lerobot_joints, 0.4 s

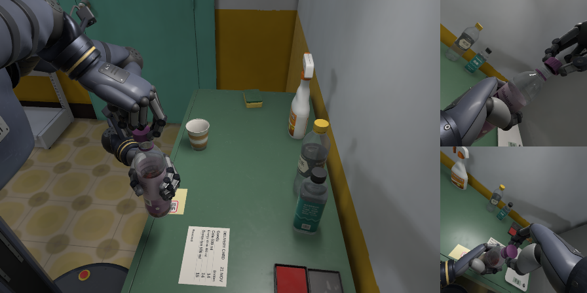R joints 122 10 -93 118 -97 88 -73, 398 55 1187, 0 0 -100, 100 3 0, 24, tips 14 27 124, 23 66 125, 6 66 125, -10 43 55, -22 42 51. L joints 41 56 -90 132 117 42 16, 405 25 1061, 21 -98 0, -98 -21 -6, 30, tips 16 -25 123, 21 -71 124, 4 -68 123, -12 -71 122, -27 -75 109. Torso joints 764. Camera 594 -354 1506, -10 76 -65, 99 11 -2
{"right_j1.pos": 121.6, "right_j2.pos": 10.4, "right_j3.pos": -93.3, "right_j4.pos": 118.2, "right_j5.pos": -96.9, "right_j6.pos": 87.6, "right_j7.pos": -73.1, "right_grip.pos": 25, "right_thumb_x.pos": 14.3, "right_thumb_y.pos": 26.9, "right_thumb_z.pos": 124.0, "right_index_x.pos": 23.4, "right_index_y.pos": 65.8, "right_index_z.pos": 125.5, "right_middle_x.pos": 6.4, "right_middle_y.pos": 65.7, "right_middle_z.pos": 125.4, "right_ring_x.pos": -10.4, "right_ring_y.pos": 43.3, "right_ring_z.pos": 55.3, "right_little_x.pos": -22.1, "right_little_y.pos": 42.1, "right_little_z.pos": 50.6, "left_j1.pos": 40.6, "left_j2.pos": 56.4, "left_j3.pos": -90.0, "left_j4.pos": 132.3, "left_j5.pos": 116.5, "left_j6.pos": 41.6, "left_j7.pos": 15.5, "left_grip.pos": 31, "left_thumb_x.pos": 15.7, "left_thumb_y.pos": -24.7, "left_thumb_z.pos": 122.9, "left_index_x.pos": 20.9, "left_index_y.pos": -70.8, "left_index_z.pos": 124.1, "left_middle_x.pos": 4.2, "left_middle_y.pos": -68.1, "left_middle_z.pos": 123.5, "left_ring_x.pos": -12.4, "left_ring_y.pos": -70.8, "left_ring_z.pos": 121.5, "left_little_x.pos": -27.5, "left_little_y.pos": -74.6, "left_little_z.pos": 108.6, "t1.pos": 764.3}

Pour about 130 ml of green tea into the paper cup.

{"right_j1.pos": 122.8, "right_j2.pos": 10.8, "right_j3.pos": -91.7, "right_j4.pos": 116.9, "right_j5.pos": -94.9, "right_j6.pos": 88.6, "right_j7.pos": -74.9, "right_grip.pos": 9, "right_thumb_x.pos": 17.3, "right_thumb_y.pos": 53.8, "right_thumb_z.pos": 114.7, "right_index_x.pos": 21.1, "right_index_y.pos": 49.8, "right_index_z.pos": 120.4, "right_middle_x.pos": 6.0, "right_middle_y.pos": 52.5, "right_middle_z.pos": 120.2, "right_ring_x.pos": -10.8, "right_ring_y.pos": 42.8, "right_ring_z.pos": 55.6, "right_little_x.pos": -21.7, "right_little_y.pos": 42.0, "right_little_z.pos": 50.7, "left_j1.pos": 41.4, "left_j2.pos": 60.2, "left_j3.pos": -89.6, "left_j4.pos": 132.4, "left_j5.pos": 115.1, "left_j6.pos": 39.2, "left_j7.pos": 16.3, "left_grip.pos": 16, "left_thumb_x.pos": 16.3, "left_thumb_y.pos": -42.4, "left_thumb_z.pos": 119.1, "left_index_x.pos": 21.0, "left_index_y.pos": -63.2, "left_index_z.pos": 123.1, "left_middle_x.pos": 4.2, "left_middle_y.pos": -67.9, "left_middle_z.pos": 123.4, "left_ring_x.pos": -12.4, "left_ring_y.pos": -70.8, "left_ring_z.pos": 121.6, "left_little_x.pos": -26.2, "left_little_y.pos": -70.2, "left_little_z.pos": 108.6, "t1.pos": 764.4}
